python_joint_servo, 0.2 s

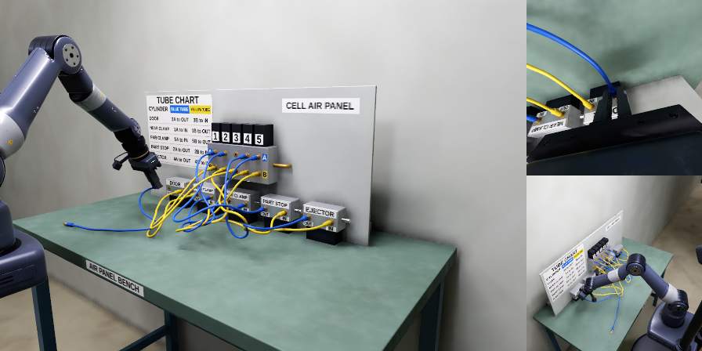R joints -21 52 71 -17 33 34, 658 193 90, 44 0 -90, 0 100 -1, 12. Torso joints 548. Base. Camera -160 -943 390, 77 61 -20, 62 -79 -1
arm.servo_j([-0.369, 0.911, 1.240, -0.304, 0.580, 0.587])
arm.gripper.move(0.012)
torso.move(0.548)
base.move(0.000, 0.000, 0.000)

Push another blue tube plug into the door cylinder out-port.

arm.servo_j([-0.363, 0.947, 1.213, -0.305, 0.566, 0.584])
arm.gripper.move(0.000)
